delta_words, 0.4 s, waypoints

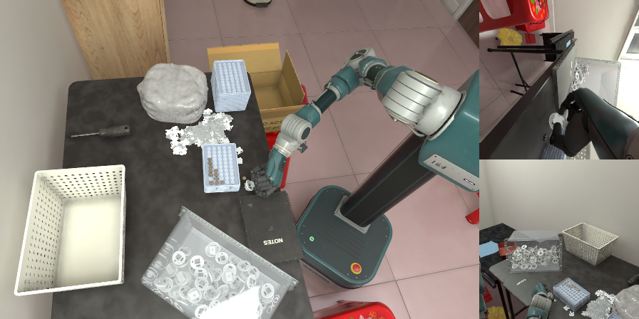R 129 930 435, -77 62 -16, 21 1 -98, 8, tips 17 30 107, 18 62 109, 6 45 65, -10 42 58, -22 41 53. Camera 949, 9 87 49, 100 -10 0

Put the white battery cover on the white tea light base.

R left 5 down 3 close 8t500503498i501495498m500500500r500500500l501499501
